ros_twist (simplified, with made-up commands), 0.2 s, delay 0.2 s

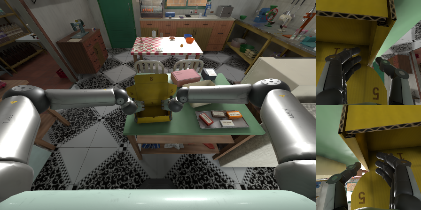R 651 -78 74, 67 7 -74, -7 100 2, 34, tips 0 -27 144, 23 27 146, 0 25 146, -23 25 147. L 636 150 74, 67 2 -74, -6 100 -3, 34, tips 0 27 144, 23 -27 146, 0 -25 147, -23 -25 146. Base. Head 0 49. Camera 134 0 661, 66 0 -75, 0 -100 0

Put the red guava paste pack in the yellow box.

right_twist: {linear: {x: 0.003, y: 0.000, z: -0.002}, angular: {x: 0.00, y: 0.00, z: 0.00}}
right_gripper: {position: 0.052}
right_thumb: {thumb_x: 0.000, thumb_y: 0.000, thumb_z: 0.000}
right_index: {index_x: 0.000, index_y: -0.007, index_z: 0.000}
right_middle: {middle_x: 0.000, middle_y: 0.000, middle_z: 0.000}
right_ring: {ring_x: 0.000, ring_y: 0.000, ring_z: 0.000}
left_twist: {linear: {x: 0.002, y: 0.000, z: -0.001}, angular: {x: 0.00, y: 0.00, z: 0.00}}
left_gripper: {position: 0.053}
left_thumb: {thumb_x: 0.000, thumb_y: 0.000, thumb_z: 0.000}
left_index: {index_x: 0.000, index_y: 0.007, index_z: 0.000}
left_middle: {middle_x: 0.000, middle_y: 0.000, middle_z: 0.000}
left_ring: {ring_x: 0.000, ring_y: 0.000, ring_z: 0.000}
cmd_vel: {linear: {x: 0.000, y: 0.000}, angular: {z: 0.00}}
head: {pan: 0.00, tilt: 0.00}
